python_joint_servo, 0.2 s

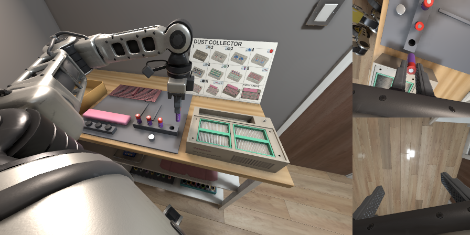R joints -17 121 23 80 -61 98 -128, 398 -479 1091, 0 0 -100, 77 64 0, 110. L joints 95 62 -82 121 98 -100 0, 367 243 961, 0 0 -100, 86 51 0, 17. Torso joints 349. Base. Head 37 44. Camera 105 50 1226, 57 44 -69, 61 -79 0
right.servo_j([-0.295, 2.110, 0.396, 1.388, -1.067, 1.710, -2.229])
right.gripper.move(0.110)
left.servo_j([1.657, 1.084, -1.430, 2.105, 1.715, -1.740, -0.002])
left.gripper.move(0.017)
torso.move(0.349)
base.move(0.000, 0.000, 0.000)
head.move(0.654, 0.766)

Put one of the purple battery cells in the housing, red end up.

right.servo_j([-0.293, 2.116, 0.399, 1.378, -1.062, 1.718, -2.233])
left.servo_j([1.729, 0.900, -1.480, 1.957, 1.741, -1.731, 0.302])
left.gripper.move(0.008)
torso.move(0.345)
